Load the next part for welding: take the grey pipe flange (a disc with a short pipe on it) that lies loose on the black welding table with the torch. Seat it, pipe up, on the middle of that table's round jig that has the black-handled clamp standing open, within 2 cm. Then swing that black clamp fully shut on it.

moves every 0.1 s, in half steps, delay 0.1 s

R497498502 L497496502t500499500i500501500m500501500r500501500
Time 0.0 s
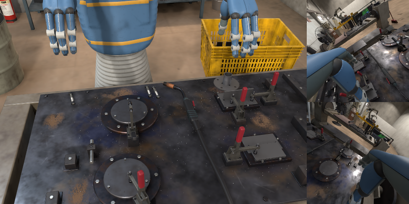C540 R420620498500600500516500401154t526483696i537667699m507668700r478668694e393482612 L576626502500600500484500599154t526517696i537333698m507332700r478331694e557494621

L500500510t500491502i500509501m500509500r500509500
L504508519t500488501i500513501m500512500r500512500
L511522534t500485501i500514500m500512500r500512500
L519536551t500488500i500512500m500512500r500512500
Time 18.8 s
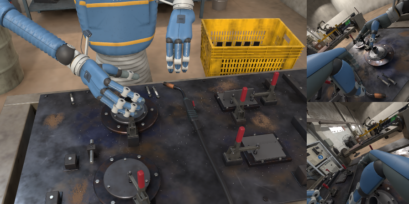C540 R483658465591541509512494401154t526482696i537667698m507668699r477673692e330595545 L523659517502600498513501599090t527483699i537368700m507367700r478367694e537497606

Rr504465506
Rr504464506
R511498536
R513498525r504463505
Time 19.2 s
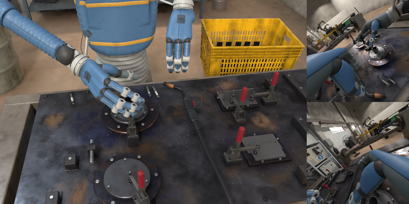C540 R483658464591541509512494401154t526483696i537667698m507667700r477672693e330595545 L523659517502600498513501599090t527483699i537368700m507367700r478367694e537497606

R514496512r504463505
R510492490r504463505
R504484470m501491501 L500498503
R476464466m501497500
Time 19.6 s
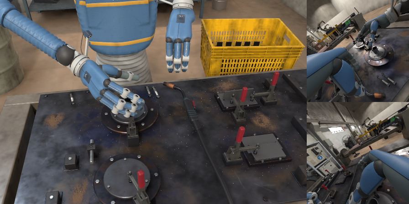C540 R483658462591542508511494401153t526483696i537667698m508656702r478663695e331596545 L522659517502600498513502599090t527483699i537368700m507367700r478367694e537497606

R445438470m500507499r503476502
R412418476m499512498r503480501
R395410483m499511498r501490500
R400416487r500494499
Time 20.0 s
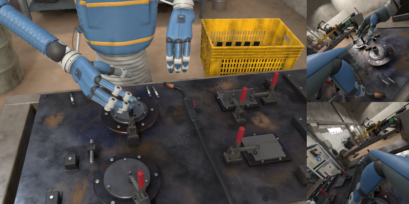C540 R474649457591541507510495401154t527483696i537667698m508664700r481641698e328593546 L523659517502600498513501599090t527483699i537368700m507367700r478367694e538498605

R415422487r498519498
R439440489r497521498
R455454492r498522497
R474472498r499513498
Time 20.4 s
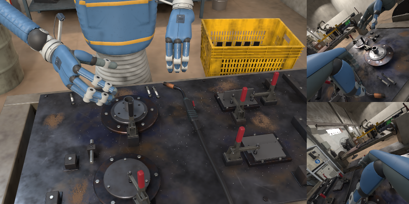C540 R460638455591542506508496400154t526483696i537667698m507667699r479658696e317583551 L522659517502600498513501599090t527483699i537368700m507367700r478367694e538498605

R488482501r499507498
hold
hold
hold
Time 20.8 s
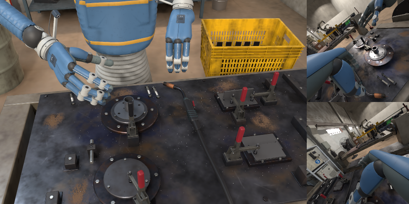C540 R458636455591542506508496400154t527482696i537667698m507667699r478668693e315582553 L522659517502600498513502599090t527483699i537368700m507367700r478367694e538498605

hold
hold
hold
hold
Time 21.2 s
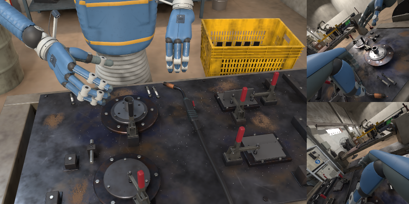C540 R458636454591542506508496400154t527482696i537667698m507667699r478668693e315582553 L522659517502600498513502599090t527483699i537368700m507367700r478367694e538498605

hold
hold
hold
hold
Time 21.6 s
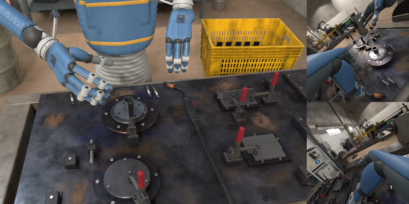C540 R458636454591542506508496400154t527482696i537667698m507667699r478668693e315582553 L522659517502600498513502599090t527483699i537368700m507367700r478367694e538498605

hold
hold
hold
hold
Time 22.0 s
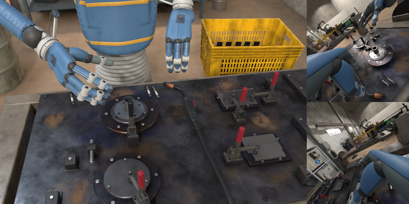C540 R458636454591542506508496400154t527482696i537667698m507667699r478668693e315582553 L522659517502600498513502599090t527483699i537368700m507367700r478367694e538498605

hold
hold
hold
hold
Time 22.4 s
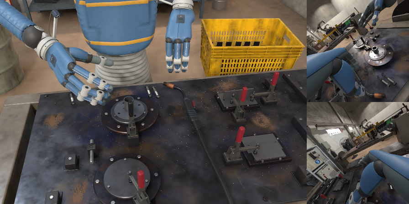C540 R458636454591542506508496400154t527482696i537667698m507667699r478668693e315582553 L522659517502600498513502599090t527483699i537368700m507367700r478367694e538498605

hold
hold
hold
hold
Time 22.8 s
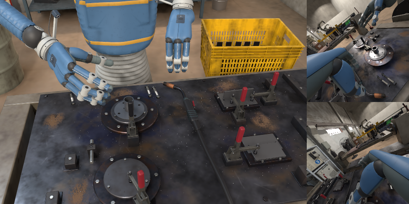C540 R458636454591542506508496400154t527482696i537667698m507667699r478668693e315582553 L522659517502600498513502599090t527483699i537368700m507367700r478367694e538498605

hold
hold
hold
hold
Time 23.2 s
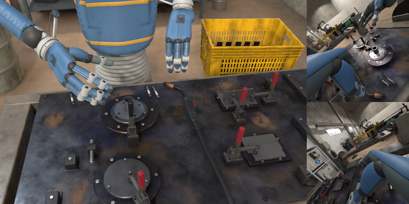C540 R458636454591542506508496400154t527482696i537667698m507667699r478668693e315582553 L522659517502600498513502599090t527483699i537368700m507367700r478367694e538498605

hold
hold
hold
hold
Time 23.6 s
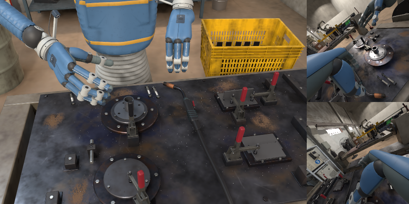C540 R458636454591542506508496400154t527482696i537667698m507667699r478668693e315582553 L522659517502600498513502599090t527483699i537368700m507367700r478367694e538498605

hold
hold
hold
hold
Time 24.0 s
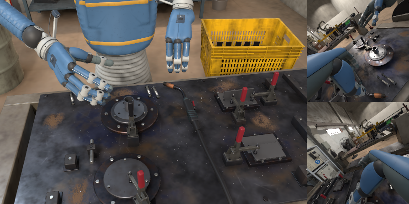C540 R458636454591542506508496400154t527482696i537667698m507667699r478668693e315582553 L522659517502600498513502599090t527483699i537368700m507367700r478367694e538498605

hold
hold
hold
hold
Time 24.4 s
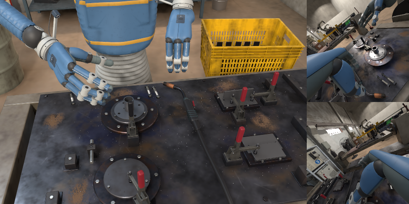C540 R458636454591542506508496400154t527482696i537667698m507667699r478668693e315582553 L522659517502600498513502599090t527483699i537368700m507367700r478367694e538498605

hold
hold
hold
hold
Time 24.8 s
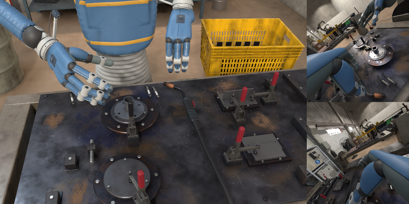C540 R458636454591542506508496400154t527482696i537667698m507667699r478668693e315582553 L522659517502600498513502599090t527483699i537368700m507367700r478367694e538498605

hold
hold
hold
hold
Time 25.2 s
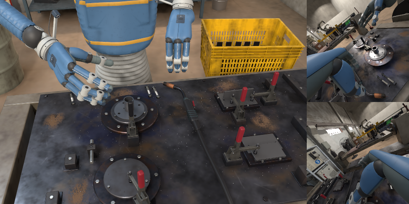C540 R458636454591542506508496400154t527482696i537667698m507667699r478668693e315582553 L522659517502600498513502599090t527483699i537368700m507367700r478367694e538498605

hold
hold
hold
hold
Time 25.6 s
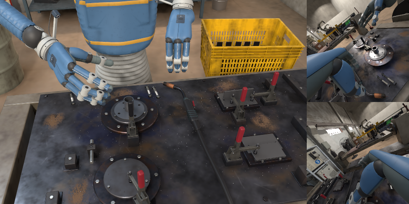C540 R458636454591542506508496400154t527482696i537667698m507667699r478668693e315582553 L522659517502600498513502599090t527483699i537368700m507367700r478367694e538498605

hold
hold
hold
hold
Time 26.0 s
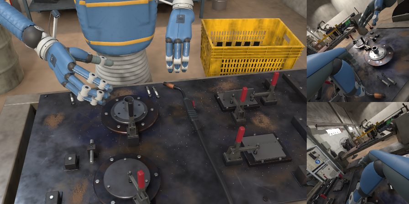C540 R458636454591542506508496400154t527482696i537667698m507667699r478668693e315582553 L522659517502600498513502599090t527483699i537368700m507367700r478367694e538498605

hold
hold
hold
hold
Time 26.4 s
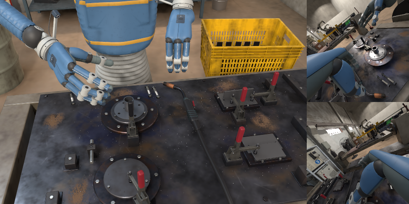C540 R458636454591542506508496400154t527482696i537667698m507667699r478668693e315582553 L522659517502600498513502599090t527483699i537368700m507367700r478367694e538498605

hold
hold
hold
hold
